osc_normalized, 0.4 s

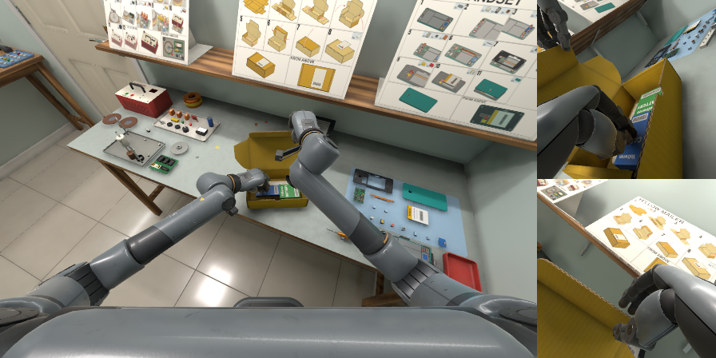R 623 -84 1032, 55 5 -83, 83 4 55, 24, tips 16 27 124, 25 67 125, 6 67 125, -14 67 121. L 527 17 838, 22 -31 -92, -51 77 -38, 0, tips 15 -48 120, 24 -52 125, 6 -51 124, -13 -52 121. Base. Head 0 54. Camera 121 0 1469, 58 0 -81, 0 -100 0

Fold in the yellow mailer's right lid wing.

[-0.131, -0.298, 0.097, -0.052, 0.241, 0.171, 0.51, 0.000, 0.000, 0.000, 0.000, 0.000, 0.000, 0.000, 0.000, 0.000, 0.000, 0.000, 0.000, 0.000, 0.000, 0.000, 0.000, 0.000, 0.000, 1.00, 0.000, 0.000, 0.000, 0.000, 0.000, 0.000, 0.000, 0.000, 0.000, 0.000, 0.000, 0.000, 0.000, 0.000, 0.000, 0.000, 0.000]
